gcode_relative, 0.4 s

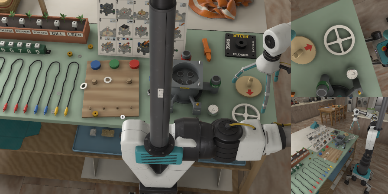R 371 -385 197, 0 2 -100, -57 82 1, 175, tips 0 -96 200, 83 48 200, -83 48 200. Base. Camera -519 -12 1411, 57 4 -82, 4 -100 -2

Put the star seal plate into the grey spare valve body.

G91 G1 X2.8 Y1.6 Z-0.3 A-0.6 B-0.3 C1.0 S174.9
